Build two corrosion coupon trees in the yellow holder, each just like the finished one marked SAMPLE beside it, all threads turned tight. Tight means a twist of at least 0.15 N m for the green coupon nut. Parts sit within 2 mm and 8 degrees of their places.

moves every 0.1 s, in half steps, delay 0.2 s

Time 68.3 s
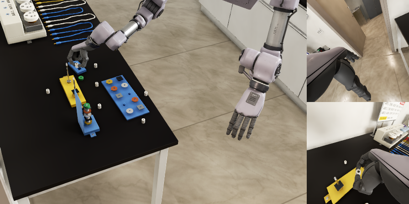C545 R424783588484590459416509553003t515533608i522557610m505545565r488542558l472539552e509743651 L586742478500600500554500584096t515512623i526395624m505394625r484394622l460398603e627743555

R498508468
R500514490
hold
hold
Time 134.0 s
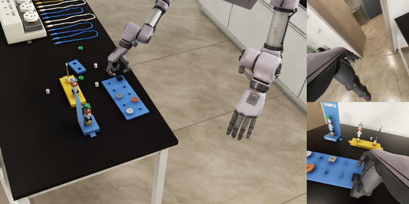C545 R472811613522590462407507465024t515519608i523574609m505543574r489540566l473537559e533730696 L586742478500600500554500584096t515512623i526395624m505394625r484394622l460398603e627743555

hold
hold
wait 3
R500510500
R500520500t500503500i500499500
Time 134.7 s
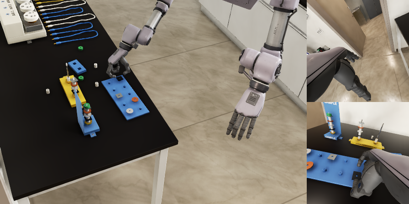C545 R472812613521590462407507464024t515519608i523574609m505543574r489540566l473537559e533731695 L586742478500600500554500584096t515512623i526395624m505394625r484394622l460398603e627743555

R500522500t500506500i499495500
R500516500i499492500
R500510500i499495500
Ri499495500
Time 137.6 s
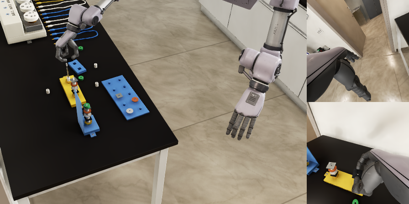C545 R412783602524590464410507458012t515526608i522563610m505543568r488541560l473538554e483717682 L586742478500600500554500584096t515512623i526395624m505394625r484394622l460398603e627743555

R501512502
Ri500497499
R500500500501500502500
R500500500m500500501
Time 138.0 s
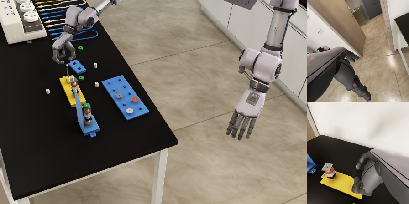C545 R411785601524590464410507458013t515526608i522563610m505544567r488541560l473538554e483718680 L586742478500600500554500584096t515512623i526395624m505394625r484394622l460398603e627743555

hold
hold
R500502500
R500504500
R500506500
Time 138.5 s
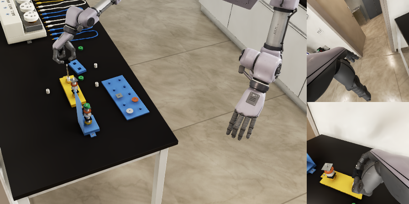C545 R411785601524590464410507458013t515526608i522563610m505544568r488541560l473538554e484719679 L586742478500600500554500584096t515512623i526395624m505394625r484394622l460398603e627743555

R500508500
R500510500
R500512500
R500518500
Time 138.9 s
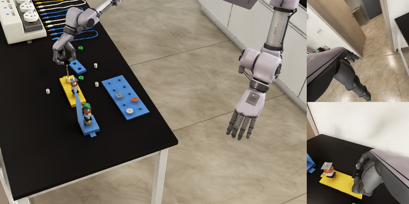C545 R411787601524590464410507458013t515526608i522563610m505544568r488541560l473538554e484720678 L586742478500600500554500584096t515512623i526395624m505394625r484394622l460398603e627743555

R500526500
R500540500
R500554500
R499560498
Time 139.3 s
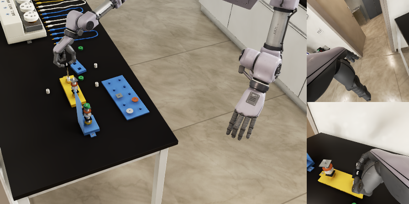C545 R411794602524590464410507458013t515526608i522563610m505544568r488541560l473538554e486723675 L586742478500600500554500584096t515512623i526395624m505394625r484394622l460398603e627743555

R499560498
R500546500
R501532502t501502499
R498520501t500501500i500499500
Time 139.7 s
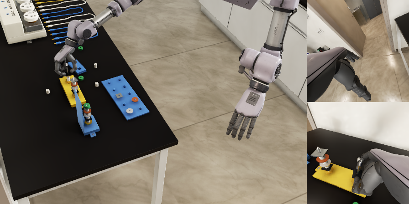C545 R411805601524590464410507458013t515526608i522563610m505544568r488541560l473538554e488728666 L586742478500600500554500584096t515512623i526395624m505394625r484394622l460398603e627743555

R498512501t500499500i500501500
hold
R500502500t500498500i500502500
Rt500496500i500505500m500500503r500499503l500500502
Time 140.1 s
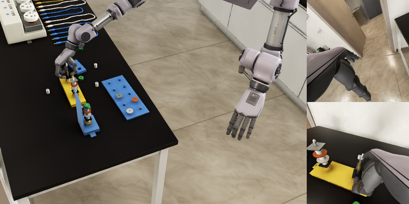C545 R411808601524590464410507458013t515526608i522564610m505544568r488541560l473538554e488729663 L586742478500600500554500584096t515512623i526395624m505394625r484394622l460398603e627743555

Rt500493501i501508499m500499504r500499504l500499503
Rt500494500i501508499m500499505r500499504l500499504
Rt500497500r500500503
R500496500m500500502r500500502l500500502
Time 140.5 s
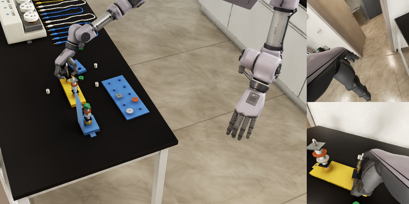C545 R411808601524590464410507458023t515519609i523571609m505543572r489540564l473538557e488729663 L586742478500600500554500584096t515512623i526395624m505394625r484394622l460398603e627743555

R500476500
R498452501r500500501
R500434503
R500424500
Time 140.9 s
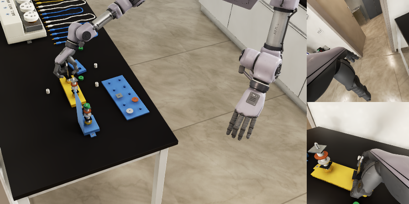C545 R411803601524590464410507458025t515519609i523573609m505543574r489540566l473538559e487728667 L587742478500600500554500584096t515512623i526395624m505394625r484394622l460398603e627743555

R500422500
R504426505t500503500i500499500
R521446526499494498500t500506500i499495500
R540474553500486497500
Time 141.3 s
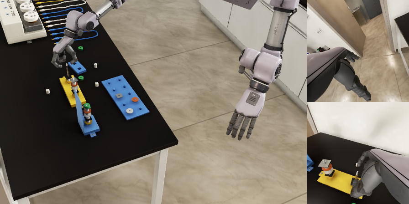C545 R411786602523590464409507458024t515519609i523573609m505543574r489540566l473538559e484719679 L586742478500600500554500584096t515512623i526395624m505394625r484394622l460398603e627743555

R551506567500484497500i499495500
R554528570500484497500
R554544570500484497500
R554552570500484497500t500499500
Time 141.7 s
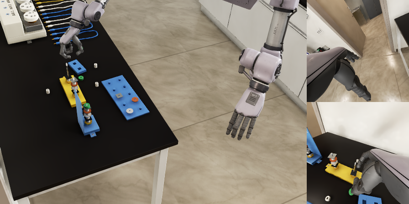C545 R422786615528590467414508449016t515525609i523567609m505543574r489540566l473538559e482704694 L586742478500600500554500584096t515512623i526395624m505394625r484394622l460398603e627743555

R550556568502486499500t501499499i500497499m500500499r500500499l500500499
R546558563502486499500t500498500i500500501m500500501r500499500l500500501
R543566560502484499500t500501500i500501501r500500501
R540570553503484497500t500502500m500500501r500500501l500500501
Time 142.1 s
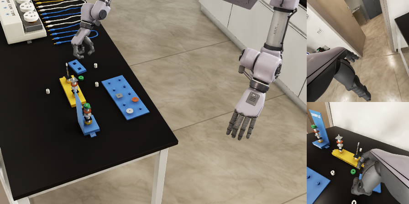C545 R433798630532590471421509440016t516524608i523566609m505543574r489540566l473538559e484700699 L586742478500600500554500584096t515512623i526395624m505394625r484394622l460398603e627743555

R529562536502488499500
R516552520502490499500
R505536509
R500522503
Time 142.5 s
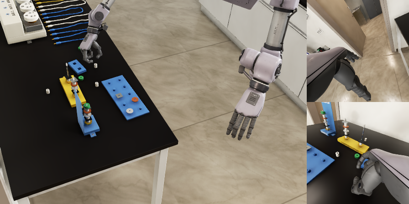C545 R439812638536590475427510433015t516526608i523567610m505543575r489540567l473538560e489709697 L587742478500600500554500584096t515512623i526395624m505394625r484394622l460398603e627743555

R500510503
hold
R500500500
hold
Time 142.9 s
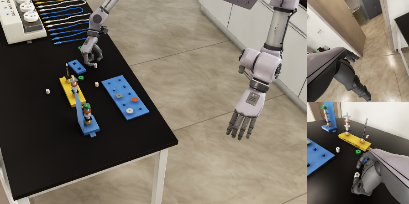C545 R440815639536590476427511432015t516526608i523567610m505543575r489540567l473538560e490712695 L586742478500600500554500584096t515512623i526395624m505394625r484394622l460398603e627743555

hold
hold
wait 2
R502512499
R502524499t500501500i500498499
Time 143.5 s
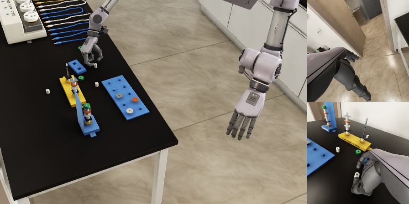C545 R440815639536590476427511432015t516526608i523567610m505543575r489540567l473538560e490712695 L586742478500600500554500584096t515512623i526395624m505394625r484394622l460398603e627743555

R502526499t500505500i500494499
R498520501t500508500i499491499
R498512501t500509500i500495500
Ri500496500
